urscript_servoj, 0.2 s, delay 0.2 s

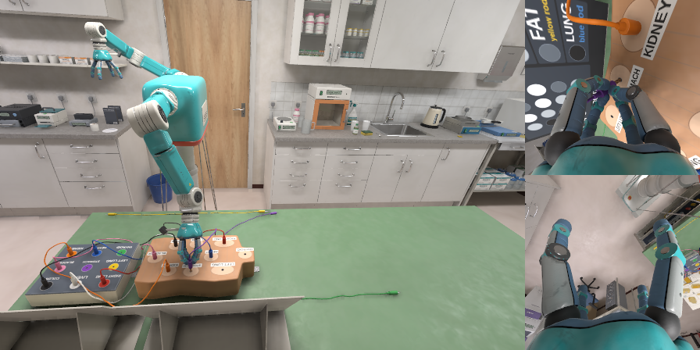R joints 104 45 -53 91 113 -115 -13, 398 -125 1448, -1 0 -100, 0 100 0, 126, tips 0 -73 123, 72 0 123, 0 72 123, -72 0 123. L joints -39 97 -73 98 148 41 83, -147 741 973, -3 59 -81, 80 -47 -38, 2, tips 0 1 121, 14 0 122, 0 -15 122, -6 0 125. Torso joints 668. Base. Camera -309 1350 1625, -10 -88 -47, -100 9 5
servoj([1.8165, 0.7830, -0.9333, 1.5823, 1.9714, -2.0099, -0.2311]) # right
rq_move(0) # right
set_thumb([0.000, -0.073, 0.123]) # right
set_index([0.072, 0.000, 0.123]) # right
set_middle([0.000, 0.072, 0.123]) # right
set_ring([-0.072, 0.000, 0.123]) # right
servoj([-0.6852, 1.6984, -1.2657, 1.7030, 2.5873, 0.7115, 1.4407]) # left
rq_move(250) # left
set_thumb([0.000, 0.001, 0.121]) # left
set_index([0.014, 0.000, 0.122]) # left
set_middle([0.000, -0.015, 0.122]) # left
set_ring([-0.006, 0.000, 0.125]) # left
set_torso([0.668])
set_base([0.000, 0.000, 0.0000])

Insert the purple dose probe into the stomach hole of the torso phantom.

servoj([1.8201, 0.7779, -0.9345, 1.5800, 1.9717, -2.0101, -0.2274]) # right
servoj([-0.6583, 1.6430, -1.2621, 1.6503, 2.6099, 0.6952, 1.4000]) # left
rq_move(255) # left
set_thumb([0.000, -0.025, 0.096]) # left
set_index([-0.024, 0.000, 0.086]) # left
set_middle([0.000, 0.023, 0.087]) # left
set_ring([0.036, 0.000, 0.076]) # left
set_base([0.000, 0.000, 0.0001])
